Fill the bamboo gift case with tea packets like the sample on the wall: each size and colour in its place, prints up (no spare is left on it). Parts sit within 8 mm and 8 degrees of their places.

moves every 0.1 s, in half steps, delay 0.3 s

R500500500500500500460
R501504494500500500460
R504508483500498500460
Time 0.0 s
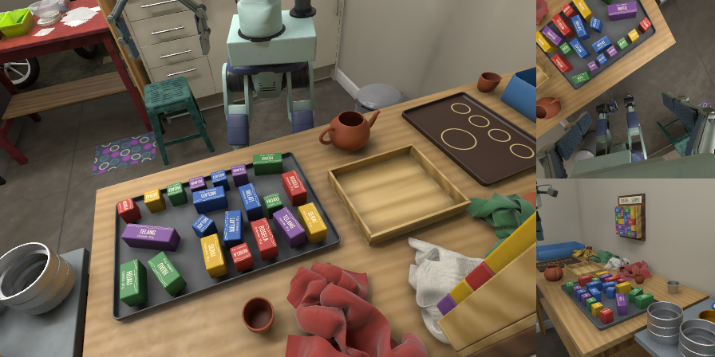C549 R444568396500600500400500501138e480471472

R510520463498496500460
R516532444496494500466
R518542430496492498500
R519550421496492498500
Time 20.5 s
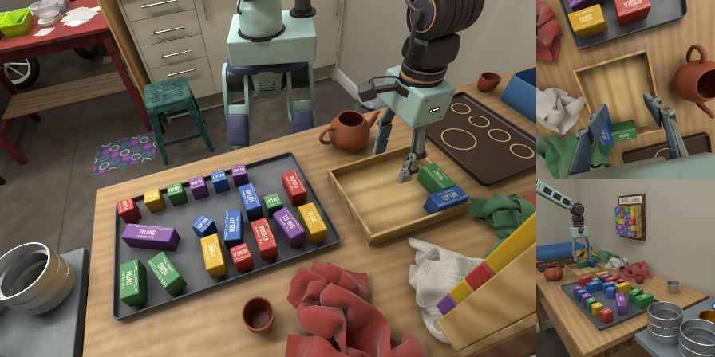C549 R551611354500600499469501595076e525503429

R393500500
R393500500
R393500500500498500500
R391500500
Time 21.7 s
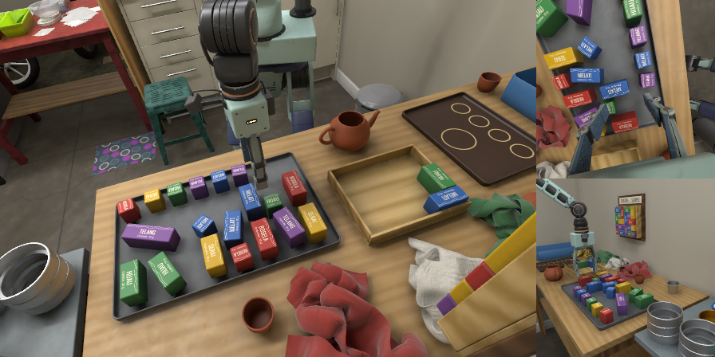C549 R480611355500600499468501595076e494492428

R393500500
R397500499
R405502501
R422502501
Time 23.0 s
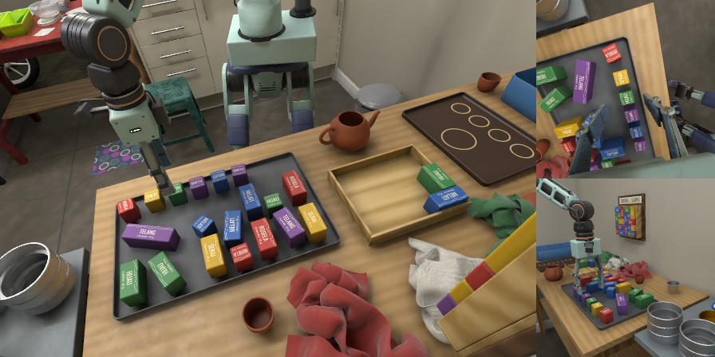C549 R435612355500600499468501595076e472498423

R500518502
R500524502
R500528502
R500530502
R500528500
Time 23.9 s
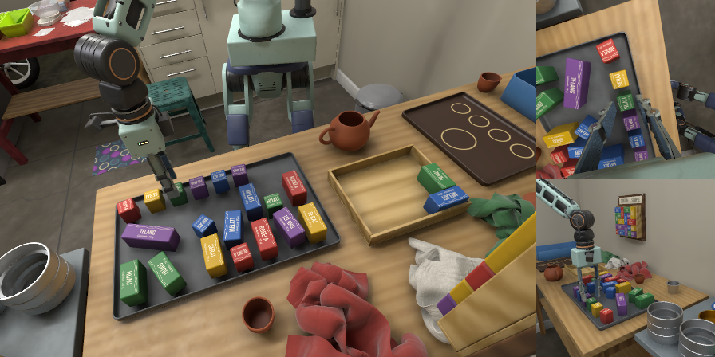C549 R435620356500600499468500595044e471502420

hold
hold
hold
R500500500500500500487
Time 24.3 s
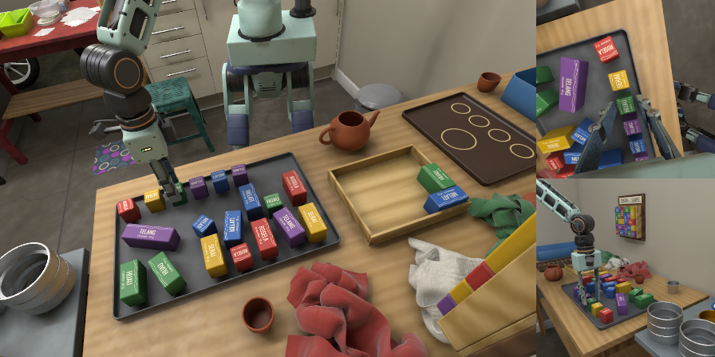C549 R435623356500600499468501595045e470503419

hold
hold
hold
hold
hold
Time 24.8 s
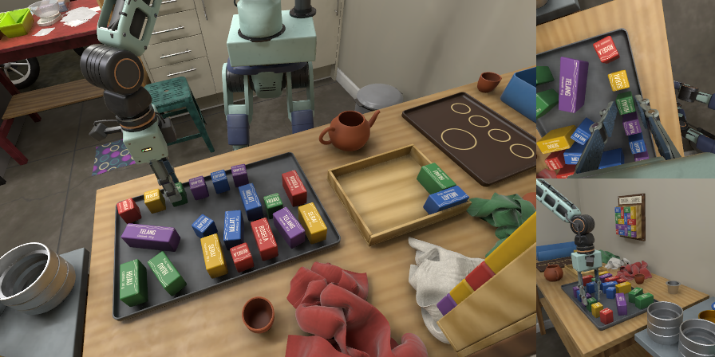C549 R435623356500600499468501595037e470503419

R500492500500500500496
R500478500
R502456500
R504432500
R522426500
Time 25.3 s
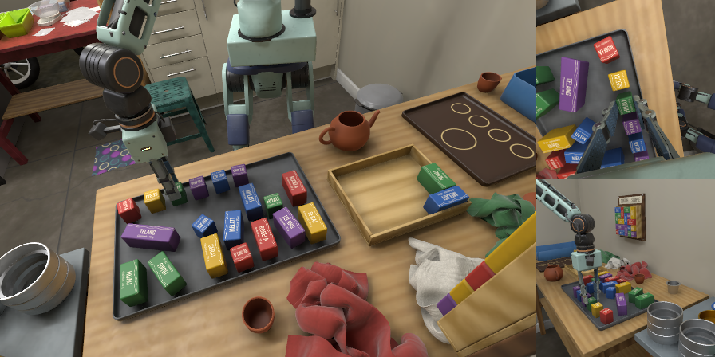C549 R435622356500600499468501595034e470503420

R552434498
R580454497
R600474495
R606488494
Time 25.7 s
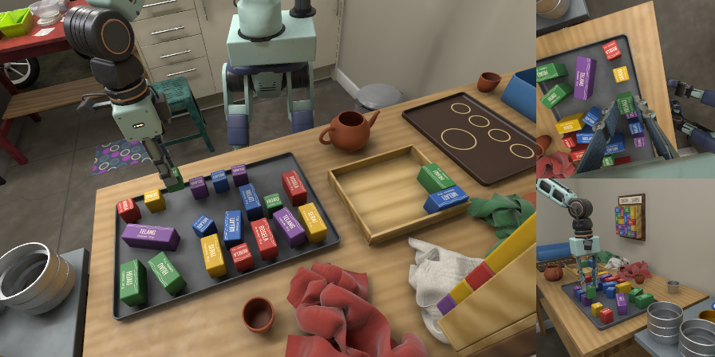C549 R439608355500600499468501595034e473497424

R608496492
R608500494
R610502494
R610500494
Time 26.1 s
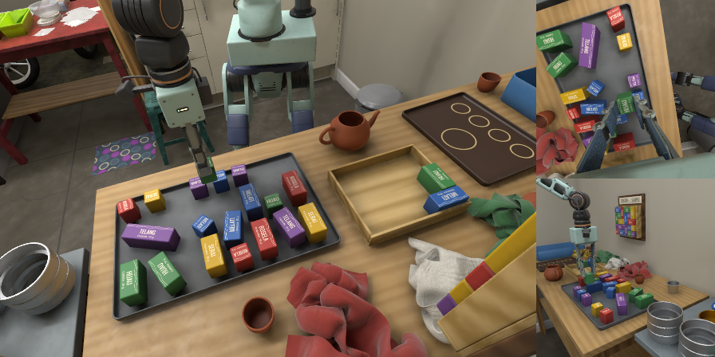C549 R460603354499600499468501595034e483492429

R610500494502500498500
R612500493
R612502493
R610500496
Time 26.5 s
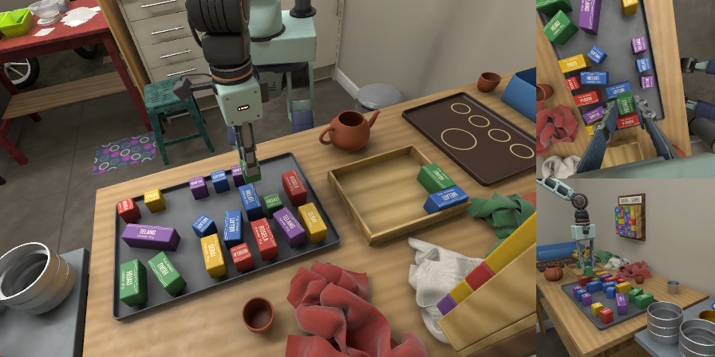C549 R484603353499600499468500595034e493491430

R610500496
R608500494
R610500494
R610500494
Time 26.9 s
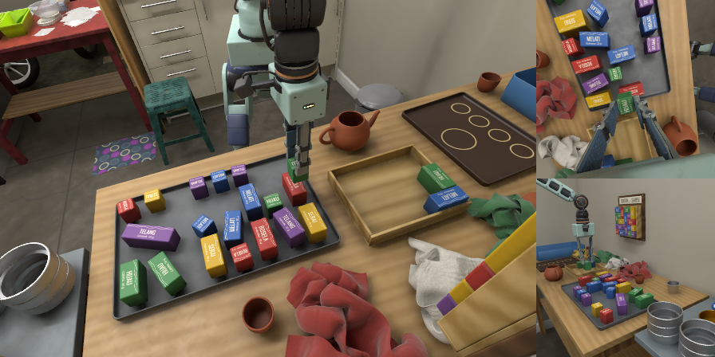C549 R508603351500600500468500595034e503492430

R610500494
R610500494
R608502494
R608504494500500500500
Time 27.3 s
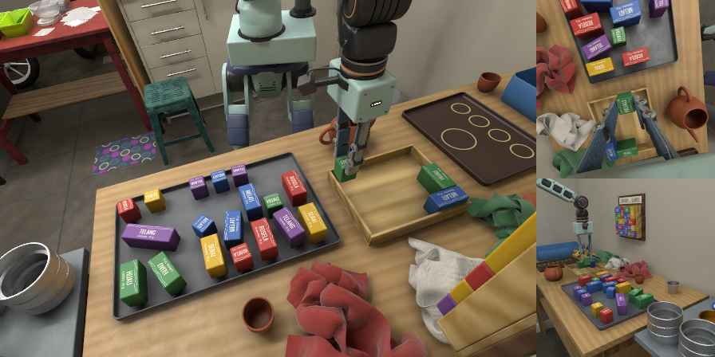C549 R532603350500600500468500595034e513497428

R608506494
R600512495
R586520496
R562522497
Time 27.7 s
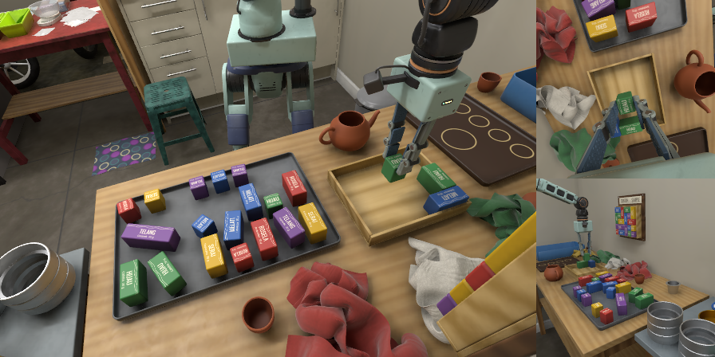C549 R556603348499600500468499595034e524505426

R534522498
R510516499
R502508500
R500504500
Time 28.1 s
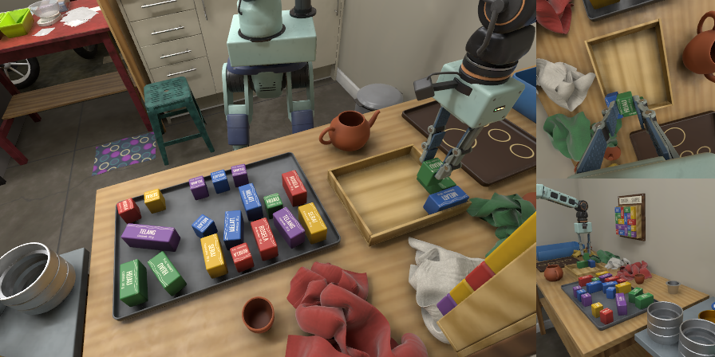C549 R573607347499600500468499595034e533516423

hold
hold
hold
R500506500
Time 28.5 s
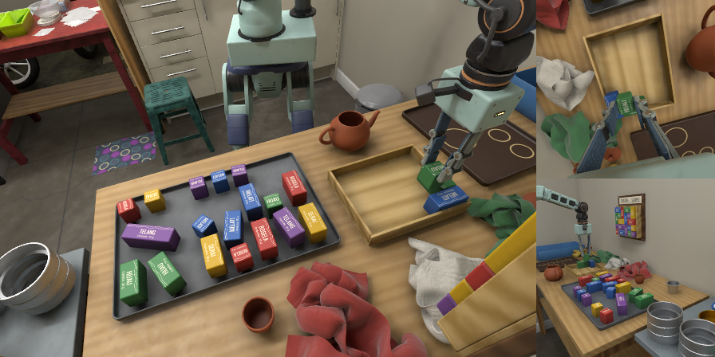C549 R573609347500600500468500595034e534518423

R500514500
R502522500
R502524500
R504528498
R504530498
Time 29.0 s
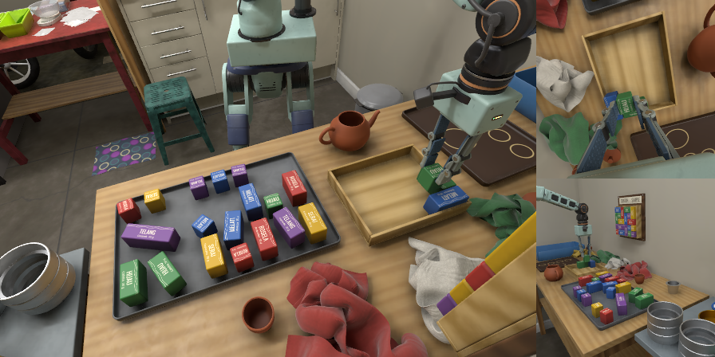C549 R573611347500600500468500595034e534518422

R504528498
R504520498
R502512498498500500500
R500508500
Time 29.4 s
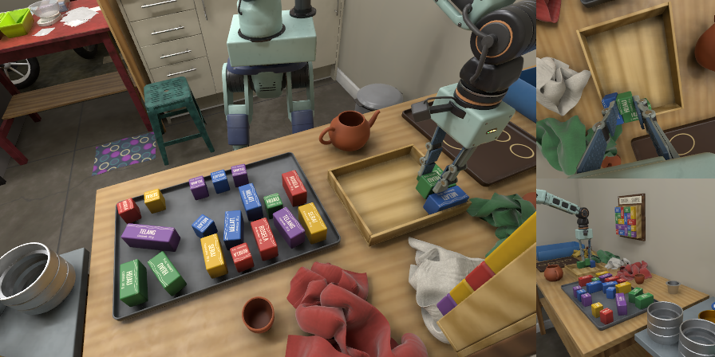C549 R574618347500600500468500595034e535521421

R500504500
hold
hold
R500500500502500502540
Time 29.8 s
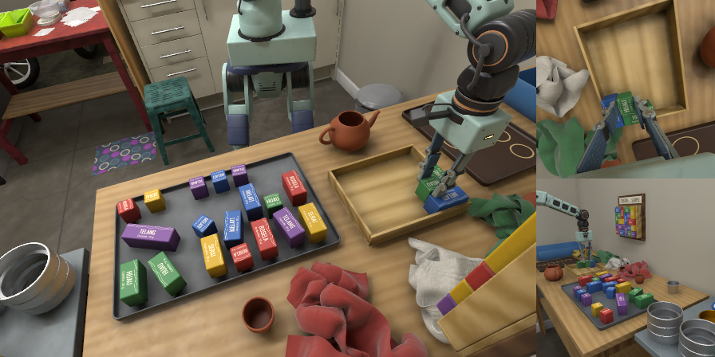C549 R575620347500600499468501595034e536523421

R500500500502500502540
R500502500500500500540
R500502500500500500539
R500500500500500500500
hold
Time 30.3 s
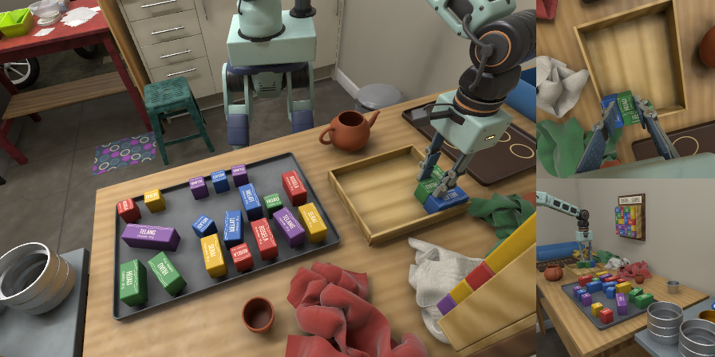C549 R575620347499600500468500595041e536524420

hold
hold
hold
hold
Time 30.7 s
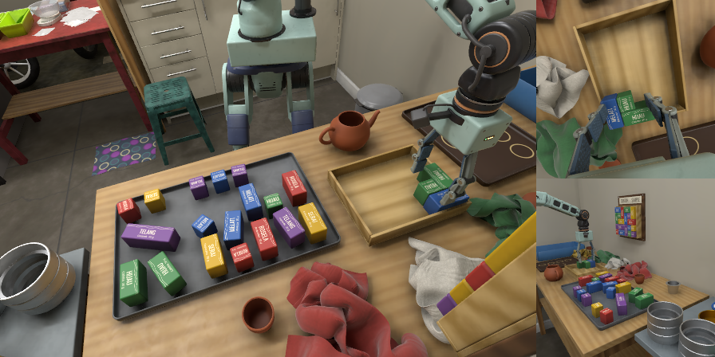C549 R574620347499600500468500595080e536523421

R500492500
R500480500
R487468495
R463466490
R432470482
R409480476
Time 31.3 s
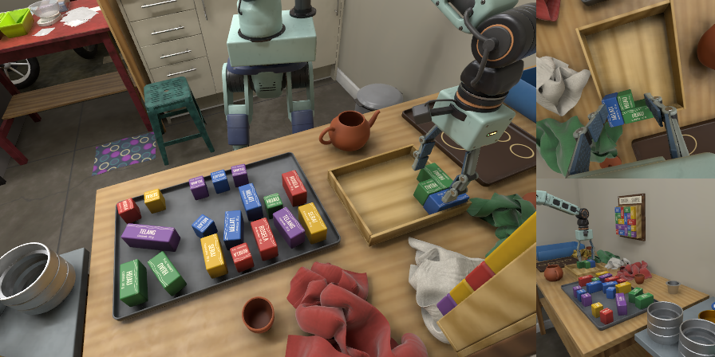C549 R574617347499600500468500595080e535522421

R396490471500502500500
R392496472
R392498472
R394498472500500500500
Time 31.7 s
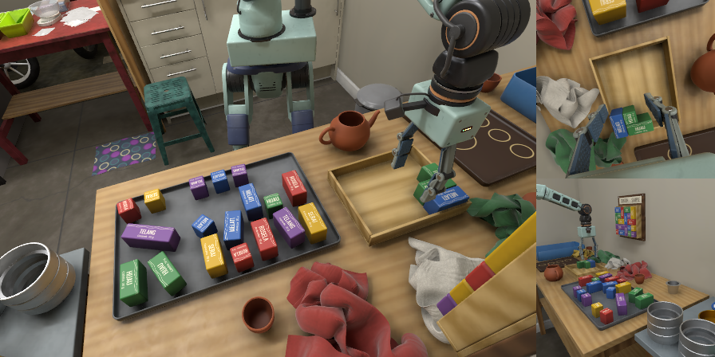C549 R558612343499600500468500595080e529516421

R394500472
R394500474
R392500472
R392500472500502500500
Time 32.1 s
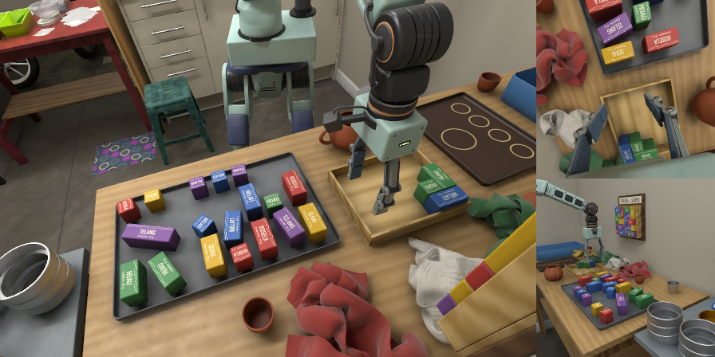C549 R535611336500600500469500595080e518511418

R392502472
R394504474
R398508473
R411512478
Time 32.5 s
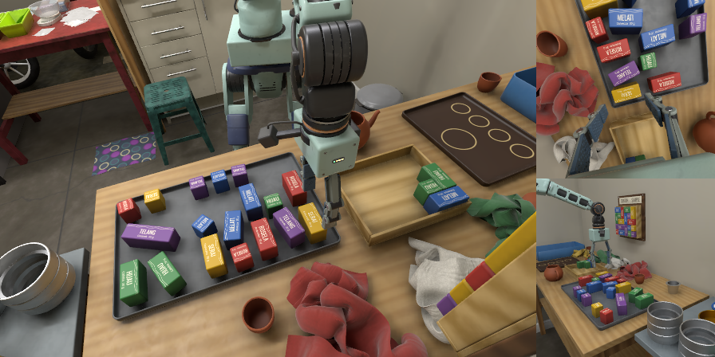C549 R511611330500600500470500595080e507512414

R436514483
R463516490
R483512494
R494506497
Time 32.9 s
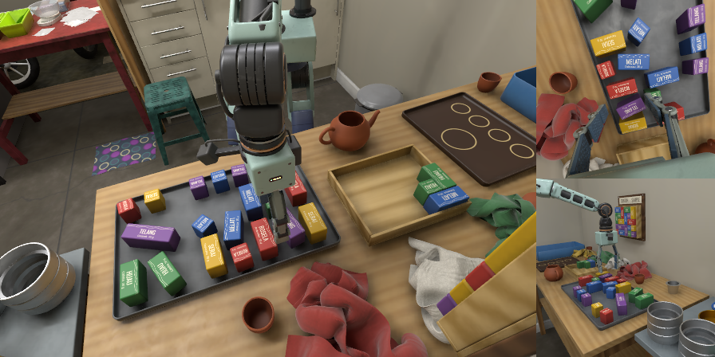C549 R490613325500600500470500595080e496516409

hold
R500500500
hold
hold
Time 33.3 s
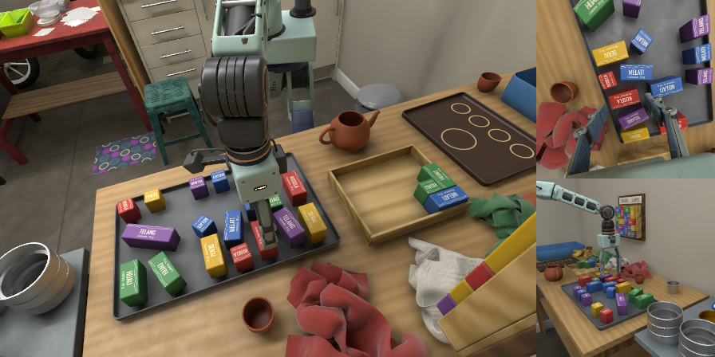C549 R487615324500600500470500595080e493518408

hold
R500508498
R500518496500498500500
R500528496
R500532498500498500500
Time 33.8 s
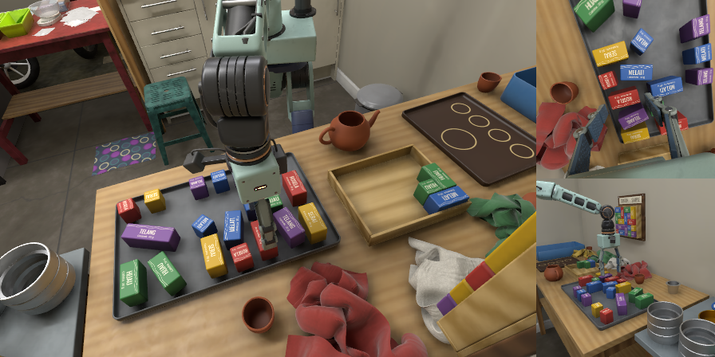C549 R487615324500600500470500595080e493518408

R500530498
R500522498
R498510500
hold
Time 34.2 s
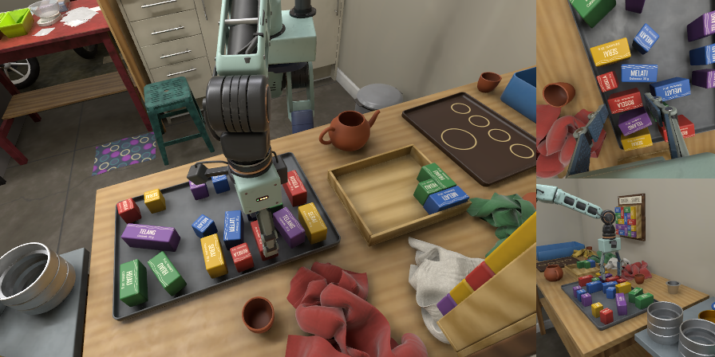C549 R487622324500600500468500595080e493521406

hold
hold
R502500500500500500487
hold
R500500500
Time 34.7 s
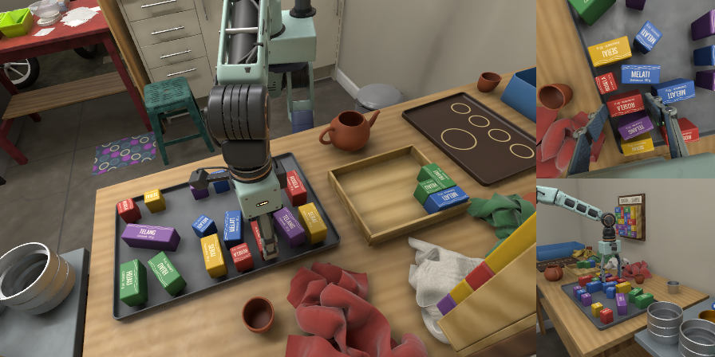C549 R487624324500600500468500595080e493522406

hold
hold
hold
R500494500500500500497
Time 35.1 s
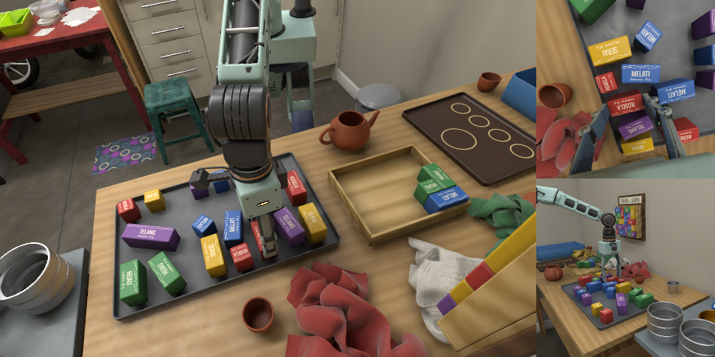C549 R487624324500600500468500595070e493522406

R500482500
R500460500
R500438500
R514428502
R539434510
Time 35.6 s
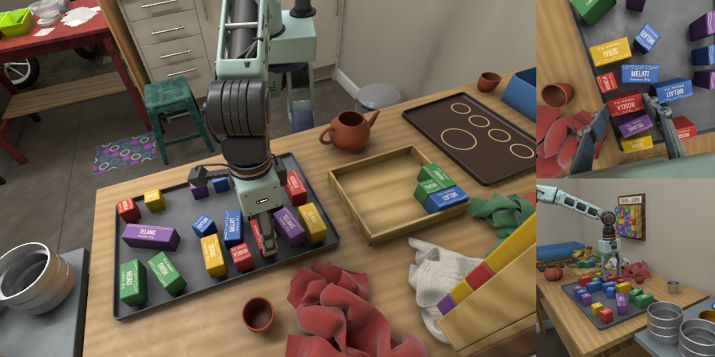C549 R487621324500600500468500595070e493522406

R568450514
R587468518
R597484521
R599494521
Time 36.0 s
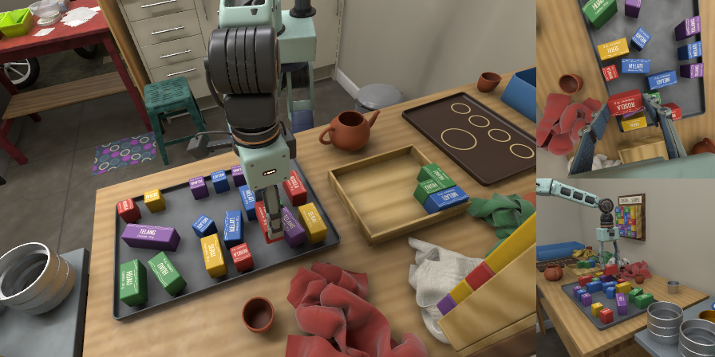C549 R492607325500600499468500595069e495515409

R601498521
R601498521
R599500521
R597500521
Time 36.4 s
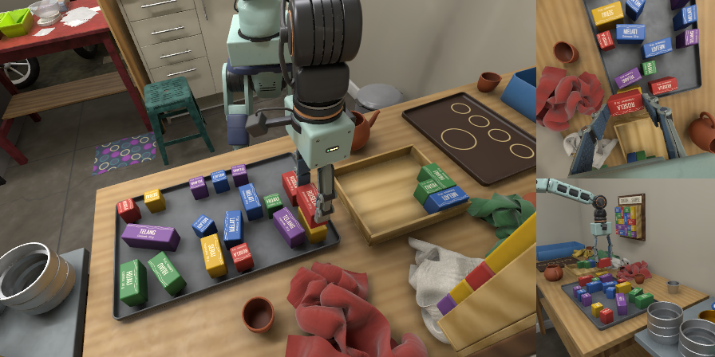C549 R513604329499600500468500595069e505511414

R599502523
R599502523
R599504521
R597508519
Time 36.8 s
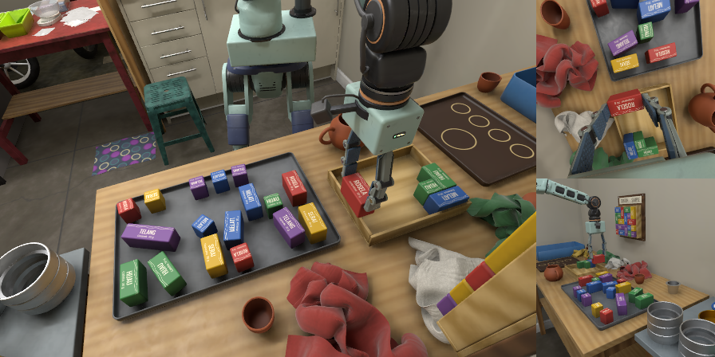C549 R535603334499600500468500595069e515511416

R591514518
R574522516
R550522513
R527520505
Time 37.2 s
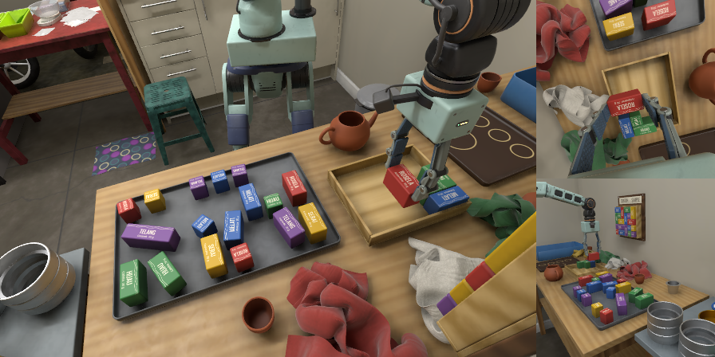C549 R557605338499600500468500595069e525516418

R508514501
R502510500
hold
hold
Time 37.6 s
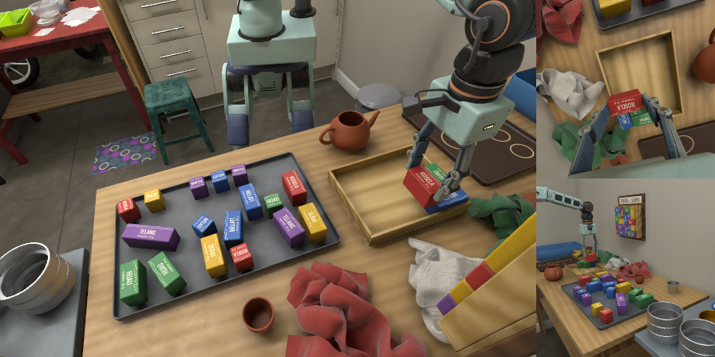C549 R566609340499600500468500595069e530521418

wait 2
R502506502
R502512502502502500500
R502518502
R502524500
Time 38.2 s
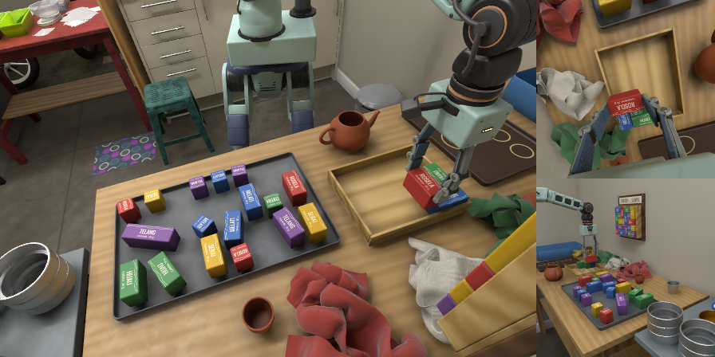C549 R566610340500600500468500595069e530521418

R502532500
R504540500
R506540497
R506532495
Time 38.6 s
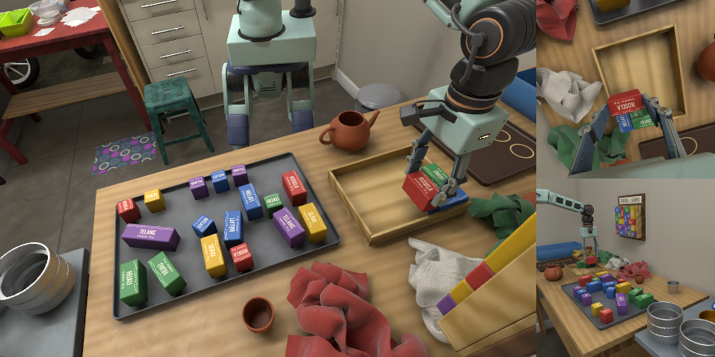C549 R567614340500600501469499595069e531523417

R504520496
R500510498
R500504500498500500500
R500502500
